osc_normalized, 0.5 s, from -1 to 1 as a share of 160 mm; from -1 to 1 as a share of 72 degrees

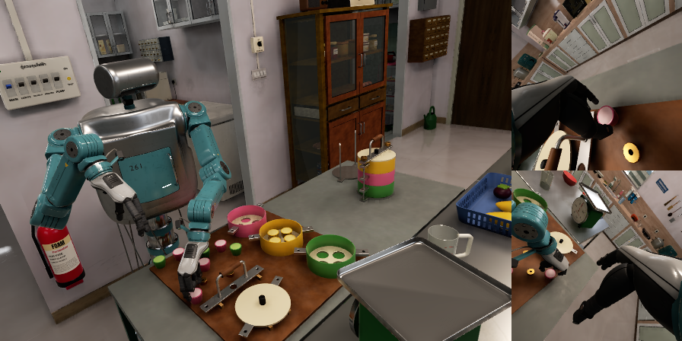R 561 -141 301, 0 0 -100, 94 35 0, 96, tips 15 -12 123, 21 106 124, 4 106 125. L 605 -35 58, 0 -1 -100, -71 71 0, 34, tips 15 -13 124, 15 -80 126, 7 -44 74. Base. Camera 1383 -194 714, -82 43 -38, 50 86 -11

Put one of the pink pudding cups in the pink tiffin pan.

[0.000, 0.000, 0.000, 0.000, 0.000, 0.000, -1.00, 0.000, 0.000, 0.000, 0.000, 0.000, 0.000, 0.000, 0.000, 0.000, -0.007, 0.001, -0.076, 0.000, 0.000, 0.000, 0.46, -0.001, -0.033, 0.000, 0.000, 0.034, 0.000, 0.000, 0.000, 0.000, 0.000, 0.000, 0.000]
